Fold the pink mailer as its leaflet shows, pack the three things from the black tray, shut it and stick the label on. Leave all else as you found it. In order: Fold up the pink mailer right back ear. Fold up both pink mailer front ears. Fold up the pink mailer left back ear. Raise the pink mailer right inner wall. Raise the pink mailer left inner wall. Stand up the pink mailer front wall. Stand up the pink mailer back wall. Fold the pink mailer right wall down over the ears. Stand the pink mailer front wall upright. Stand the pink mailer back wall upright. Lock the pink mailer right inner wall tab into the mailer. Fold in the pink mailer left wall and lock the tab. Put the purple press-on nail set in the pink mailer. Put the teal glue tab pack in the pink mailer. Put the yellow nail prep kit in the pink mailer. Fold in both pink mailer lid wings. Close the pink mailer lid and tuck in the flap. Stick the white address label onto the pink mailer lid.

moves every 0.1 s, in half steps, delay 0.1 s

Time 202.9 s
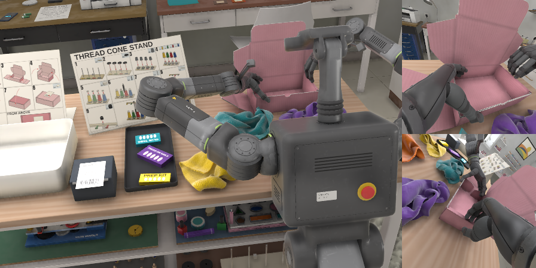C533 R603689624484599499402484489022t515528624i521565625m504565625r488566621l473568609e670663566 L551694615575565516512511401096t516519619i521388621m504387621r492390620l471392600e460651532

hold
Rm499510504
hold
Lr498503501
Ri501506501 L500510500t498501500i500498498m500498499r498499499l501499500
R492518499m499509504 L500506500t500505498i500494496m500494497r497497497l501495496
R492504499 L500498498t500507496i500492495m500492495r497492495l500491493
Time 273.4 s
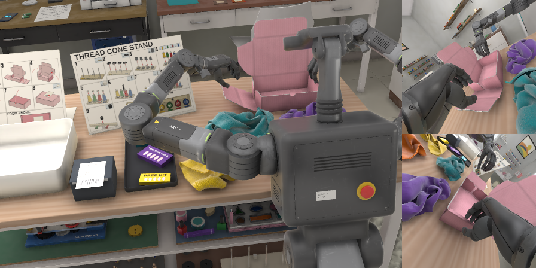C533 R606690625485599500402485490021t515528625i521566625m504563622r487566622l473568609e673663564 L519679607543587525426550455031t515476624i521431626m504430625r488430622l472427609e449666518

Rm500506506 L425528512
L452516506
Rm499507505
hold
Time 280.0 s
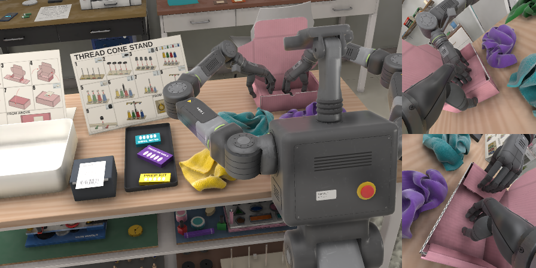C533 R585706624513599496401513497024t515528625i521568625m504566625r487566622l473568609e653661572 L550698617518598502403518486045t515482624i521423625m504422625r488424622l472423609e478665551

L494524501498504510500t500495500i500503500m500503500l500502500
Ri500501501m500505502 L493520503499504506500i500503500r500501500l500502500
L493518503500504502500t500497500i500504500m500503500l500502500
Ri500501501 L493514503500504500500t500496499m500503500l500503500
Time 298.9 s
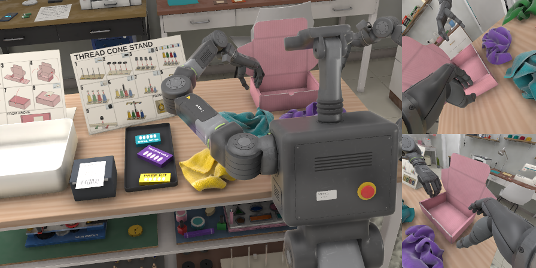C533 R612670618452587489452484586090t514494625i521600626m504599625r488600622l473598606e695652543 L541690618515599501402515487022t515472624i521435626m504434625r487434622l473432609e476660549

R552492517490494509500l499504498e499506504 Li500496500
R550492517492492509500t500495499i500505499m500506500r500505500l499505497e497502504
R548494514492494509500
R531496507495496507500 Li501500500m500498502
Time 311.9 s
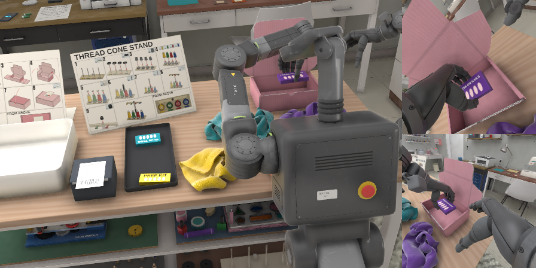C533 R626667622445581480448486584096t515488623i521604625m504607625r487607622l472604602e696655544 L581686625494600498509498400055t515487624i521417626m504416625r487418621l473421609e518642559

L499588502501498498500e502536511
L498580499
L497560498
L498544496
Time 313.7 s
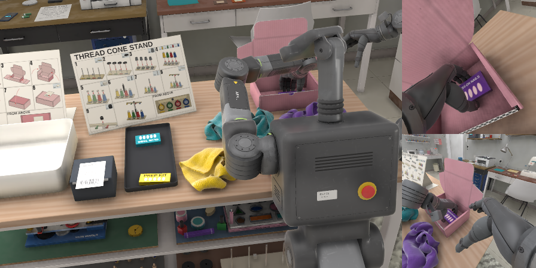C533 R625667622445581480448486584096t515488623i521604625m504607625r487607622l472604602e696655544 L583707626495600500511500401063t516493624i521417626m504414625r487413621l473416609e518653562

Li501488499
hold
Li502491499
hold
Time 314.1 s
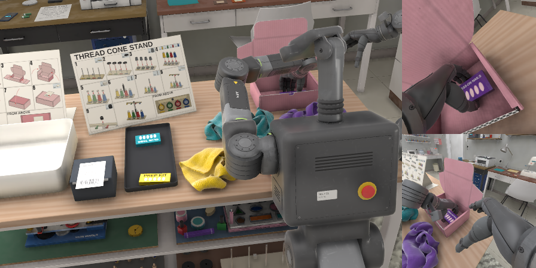C533 R625667622445581480448486584096t515488623i521604625m504607625r487607622l472604602e695655544 L583707627495600499511500401068t516493624i521407625m504414625r487413621l473416609e518653562

Lt499499500i501498500
L497496498i501500500
L497464498499500502500i500501500
L497424498i500502500
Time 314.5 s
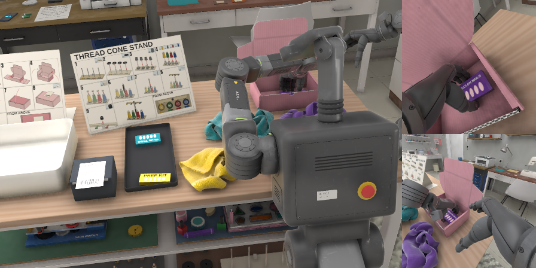C533 R625667622445581480448486584096t515488623i521604625m504607625r487607622l472604602e696655544 L582706627495600498511499401067t515492624i522406625m504414625r487413621l473416609e519653562

L495390494t500501500i499506500l500498500e507442483
L479386485l500495500e493438480
L450400474
L421434462500498500500i500502500
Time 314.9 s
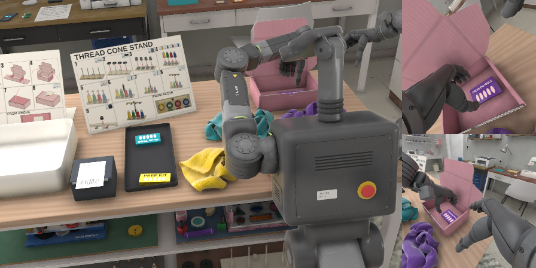C533 R625667622445581480448486584096t515488623i521604625m504607625r487607622l472604602e696655544 L580686625494600499511500401065t515493624i521412625m504414625r487413621l473412609e518643559

L398466453
L391490446e393484467
L388498443
L388500443497498500500
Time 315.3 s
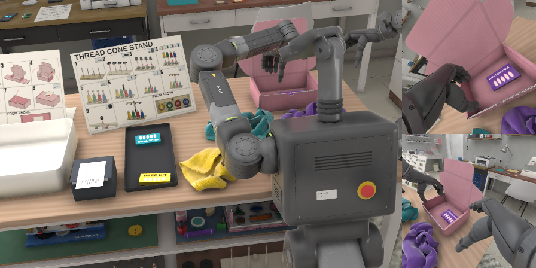C533 R625667622445581480448486584096t515488623i521604625m504607625r487607622l472604602e696655544 L561679616495600499512500401065t515493624i521413625m504414625r487413621l473411609e499638553

L388502443
L387502445e399510441
L390500444e405508433
L388500443499498502500e411510428
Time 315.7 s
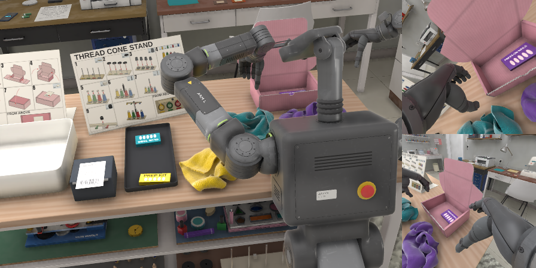C533 R625667622445581480448486584096t515488623i521604625m504607625r487607622l472604602e696656544 L539679605495600499513499401065t515493624i521413625m504414625r487413621l473411609e478639543

L388500443
L387502445t500497500i500502500r500503500l500503500
L388502446t500493500i500504500m500502500
L390502444500498500500t500498500i500501500m500500501
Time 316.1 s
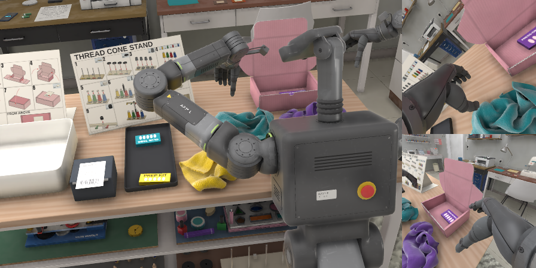C533 R625667622445581480448486584096t515488623i521604625m504607625r487607622l472604602e696655544 L517679594494600499514499401063t515492624i521414625m504414625r487414621l473413609e460643528

L390500444t500494500i500503500m500502500l499500500e441532405
L390500444t500502500i499500500
L390500444m500502500
L388502443
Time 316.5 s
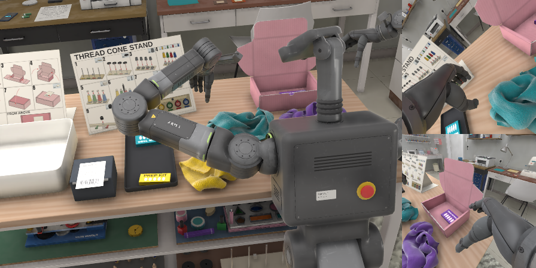C533 R625667622445581480448486584096t515488623i521604625m504607625r487607622l472604602e696656544 L495679584494600499514500401057t515488624i521416625m504415625r487416621l472413609e447651509

L388500443499498502500
L391500446i501500500
L391500446
L391500446500498500500
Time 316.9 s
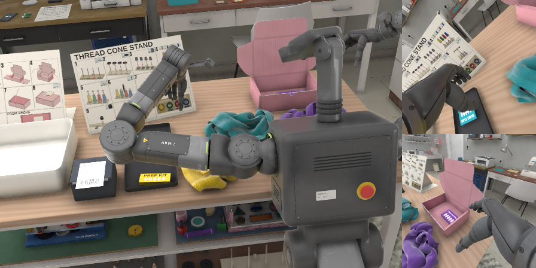C533 R625667622445581480448486584096t515488623i521604625m504607625r487607622l472604602e696656544 L473678573494600499515499401059t515490624i521416625m504416625r487416621l472413609e441661490

L390500444
L393510447
L394526448
L419544458
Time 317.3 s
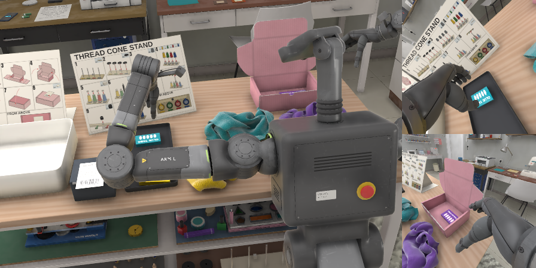C533 R625667622445581480448486584096t515488623i521604625m504607625r487607622l472604602e696656544 L451679562495600499516500401059t515490624i521416625m504416625r487416621l472413609e440670475

Re496498502 L456562475e508532461
L487558491
L501534498
hold
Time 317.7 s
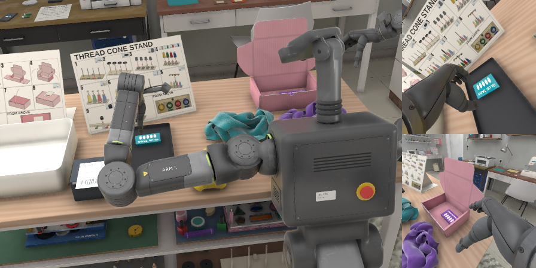C533 R625667622445581480448486584096t515488623i521604625m504607625r487607622l472604602e696656544 L442690558494600498516499401059t515490624i521416625m504416625r487416621l472413609e442677465

hold
L501500498500498500500
hold
hold
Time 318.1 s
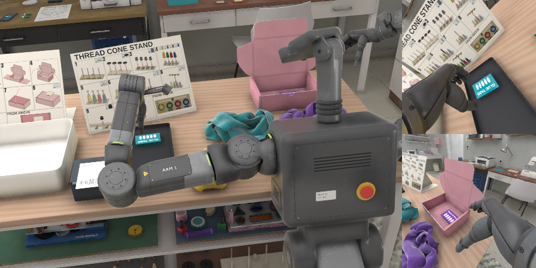C533 R625667622445581480448486584096t515488623i521604625m504607625r487607622l472604602e696656544 L443690558494600498516499401059t515490624i521416625m504416625r487416621l472413609e442677465

L508518506
L515536513t500502500i500498500m500497500r500497500l500498500
L519552519t500503500i500497500l501500500
L516556519500502500500m500497500l501499500
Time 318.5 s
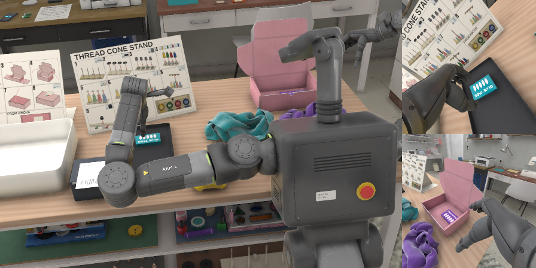C533 R625667622445581480448486584096t515488623i521604625m504607625r487607622l472604602e696656544 L444693560494600498517499401060t515491624i521416625m504416625r487415621l472413609e442677465

L512550511l500498500
L505542504l500499500
L503534500l500499500
L501528498
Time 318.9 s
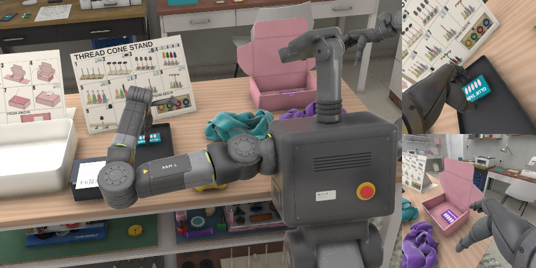C533 R625667622445581480448486584096t515488623i521604625m504607625r487607622l472604602e696656544 L446704562494600498516499401065t515493624i521413625m504413625r487413621l473411609e442676464

L501518498
hold
hold
Lt500497500i500503500m500503500r500503500l500502500
Lt500495500m500501500l500503500
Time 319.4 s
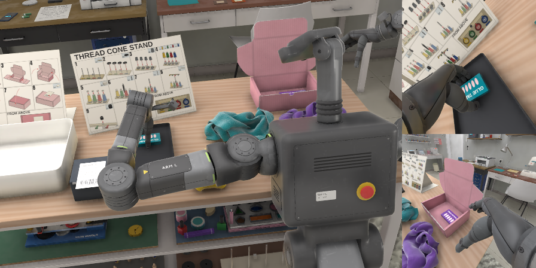C533 R625667622445581480448486584096t515488623i521604625m504607625r487607622l472604602e696656544 L446706562494600498516499401065t515493624i521413625m504413625r487413621l473410609e442677463

Lt500491500i500505500m500502500
Lt501488499i500508500m500503499
Lt500499500i500503500m500503500r500502500l499502500
Lt500503500i500502500
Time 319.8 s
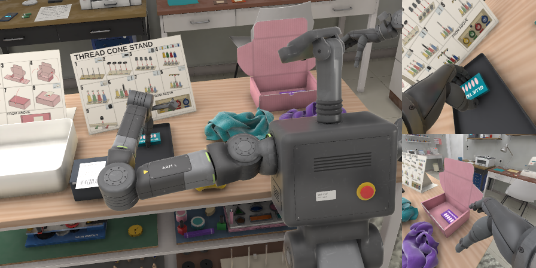C533 R625667622445581480448486584096t515488623i521604625m504607625r487607622l472604602e696656544 L446706562494600499516499401054t515485624i521417625m504415625r487416621l473413609e442677463

Lt500502500m500502500r500503500l500503500
Lt500498500m500501500r500503500l500503500
Lt500492500i500504500
Lt500489499i500507500m500502500
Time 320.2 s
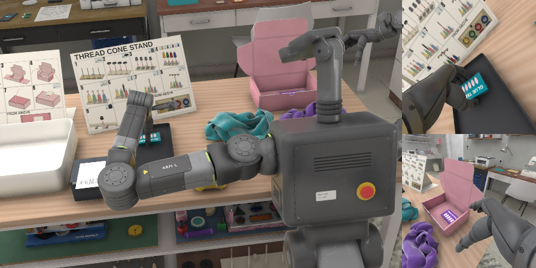C533 R625667622445581480448486584096t515488623i521604625m504607625r487607622l472604602e696656544 L446706562494600499516499401053t515486624i521417625m504418625r487418621l473417609e442677463

Lt500489499r500504500l500503500
Lt500490499i500507500m500504500r500502500l500504500
Li500508500
Lt500490499l500502500
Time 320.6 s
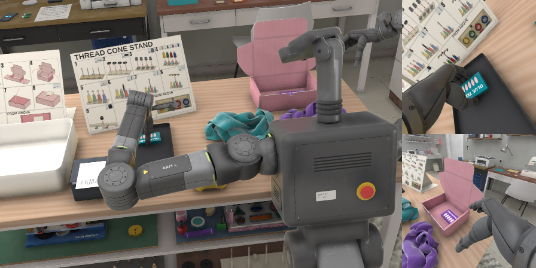C533 R625667622445581480448486584096t515488623i521604625m504607625r487607622l472604602e696656544 L446706562494600499516500401049t515483624i521418625m504419625r487419621l473421609e442677463

L501500498
L501482498
L501460498
L501444498
L503444500
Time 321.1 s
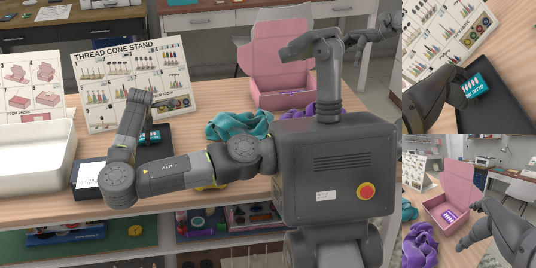C533 R625667622445581480448486584096t515488623i521604625m504607625r487607622l472604602e696656544 L446703562495600498516499401049t515483625i521419626m504419626r487419621l473422609e442676464

L503464500
hold
hold
L501500498
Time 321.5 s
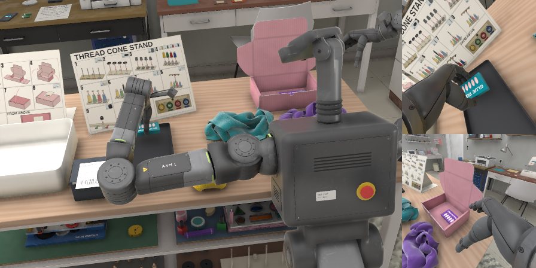C533 R625667622445581480448486584096t515488623i521604625m504607625r487607622l472604602e696656544 L446695562494600498516499401049t515483625i521419626m504419626r487419621l473422609e441675466

hold
L501484498
L501456498
L514430505
L537420517
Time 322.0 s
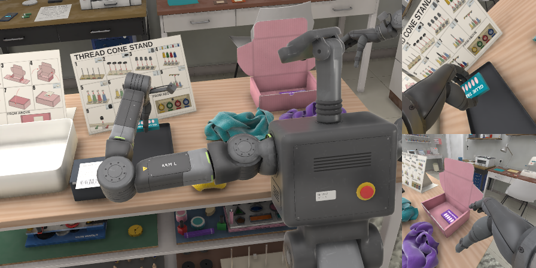C533 R625667622445581480448486584096t515488623i521604625m504607625r487607622l472604602e696656544 L446690562494600498516499401049t515483625i521419626m504419626r487419621l473422609e441674468

L565432530
L591460541e495456571
L606486548e503452571
Re498498506 L611498548500502500500e508450575
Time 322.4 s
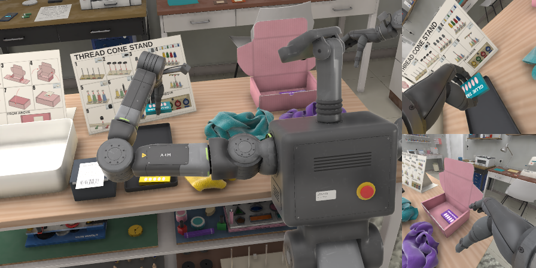C533 R625667622445581480448486584096t515488623i521604625m504607625r487607622l472604602e696655544 L460678569494600498516499401049t515483625i521419626m504419626r487419621l473422609e440668479

L609504547e510450574
L611504548
L610500550
L611502548
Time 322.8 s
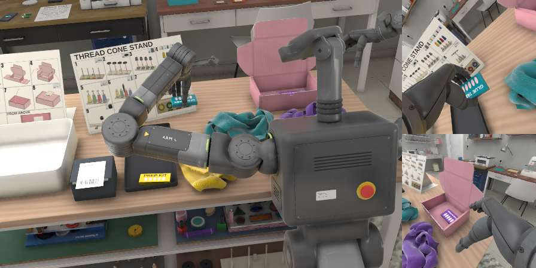C533 R625667622445581480448486584096t515488623i521604625m504607625r487607622l472604602e696656544 L481679579494600498515499401049t515483625i521419626m504419626r487419621l473422609e442658494

L611502548
L611502548500502500500e548454597
L610502550e556452593
L608502549e561458589
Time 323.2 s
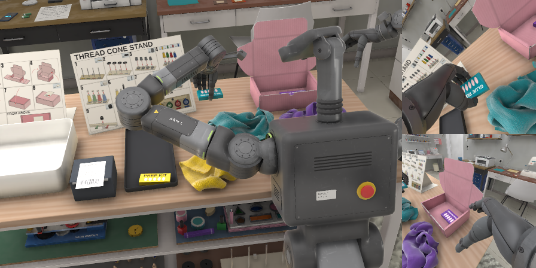C533 R625667622445581480448486584096t515488623i521604625m504607625r487607622l472604602e696656544 L503679589494600498514499401049t515483625i521419626m504419626r487419621l473422609e449649513

L611502548e573460590
L609502547503502500500
L608502549
L608502549
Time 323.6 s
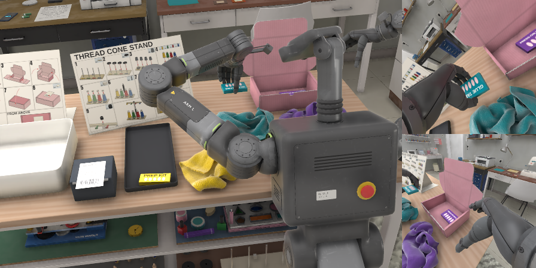C533 R625667622445581480448486584096t515488623i521604625m504607625r487607622l472604602e696656544 L525679599494600498513499401049t515483625i521419626m504419626r487419621l473422609e463642531

L608502549e594480571
L606502548e597480561
L606502548501502498500
L608506549
